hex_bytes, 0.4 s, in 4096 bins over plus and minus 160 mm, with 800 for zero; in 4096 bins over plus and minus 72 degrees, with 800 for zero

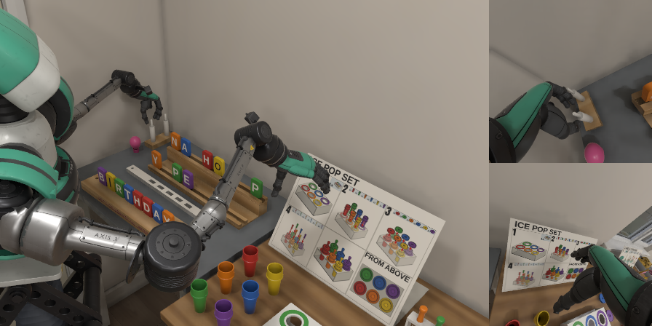R 147 684 956, 10 99 14, 97 -12 20, 96, tips 15 -12 123, 21 106 124, 4 106 125, -13 107 122, -28 104 102. L -336 874 1661, -1 100 -1, -58 -2 -81, 35, tips 15 -22 124, 24 -72 126, 6 -72 125, -10 -40 66, -21 -39 60. Base. Camera 993, 1 54 84, 100 -2 0

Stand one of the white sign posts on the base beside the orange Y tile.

8008008008008008000008008008008008008008008008008008008008008008007FF7FE9B3800800800A32800800800800800800800800800800800800800800800800800800
